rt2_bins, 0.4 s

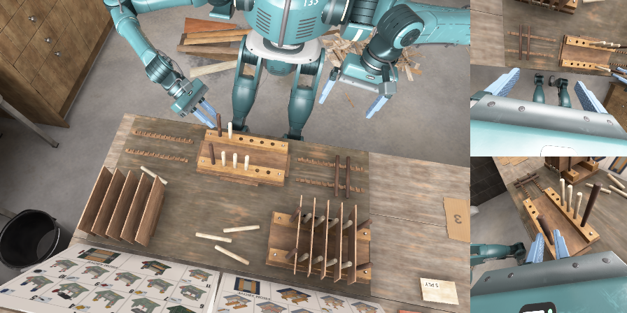R 436 -145 129, 25 78 -58, 95 -30 1, 21. L 412 195 286, 17 -13 -98, -4 -99 13, 110. Base. Camera 893 35 874, -43 -11 -90, -24 97 0

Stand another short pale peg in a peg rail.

0 130 101 165 122 111 143 207 128 128 128 128 128 128 0 128 128 128
